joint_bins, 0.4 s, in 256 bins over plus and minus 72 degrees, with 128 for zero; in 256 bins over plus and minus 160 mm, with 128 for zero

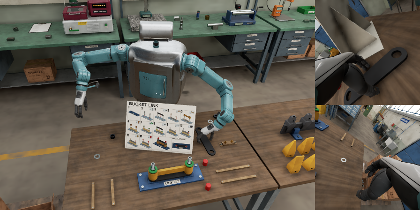R joints 76 69 -67 114 60 -67 42, 519 -317 201, 1 0 -100, 100 9 1, 57, tips 15 11 124, 24 83 126, 7 83 125. L joints -22 49 25 104 88 -72 -67, 318 426 14, 1 0 -100, -54 84 0, 66, tips 15 -6 124, 24 -87 126, 7 -87 125. Torso joints 307. Base. Camera 1408 439 1118, -75 -24 -62, -31 95 2

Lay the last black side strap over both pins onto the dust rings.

128 128 128 128 128 128 128 151 128 128 128 128 128 128 128 128 128 128 128 128 128 128 128 128 119 128 125 128 128 131 128 128 133 128 128 128 128 128
